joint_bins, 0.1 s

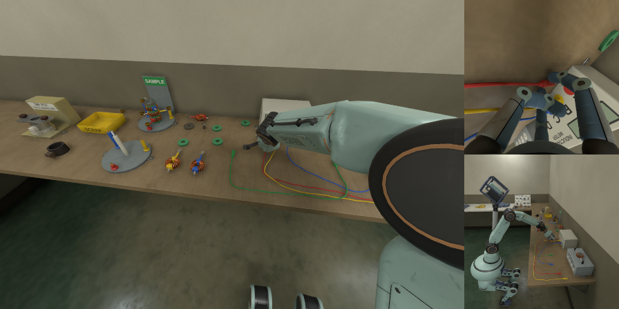R joints -20 15 96 -49 26 64, 638 149 828, 64 -6 -77, 76 -8 64, 31, tips 0 29 103, 18 10 147, -18 10 146. Torso joints 34. Base. Camera 100 223 1279, 70 11 -70, 15 -99 0

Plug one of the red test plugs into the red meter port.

128 128 128 128 128 128 51 128 128 128 124 126 127 132 126 127 128 128 128 128
